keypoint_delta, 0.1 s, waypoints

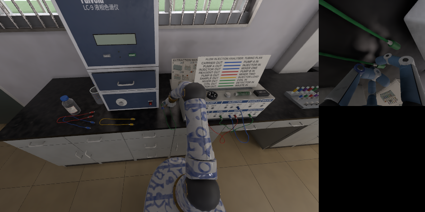R 85 749 696, -8 91 40, -19 -41 89, 27, tips 0 28 102, 16 9 133, -16 9 133. Base. Head -5 47. Camera 748, 0 73 68, 100 0 0

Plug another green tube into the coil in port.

R500500500499497504501501496t500500501i496498501m504498501 B500500500 E497500
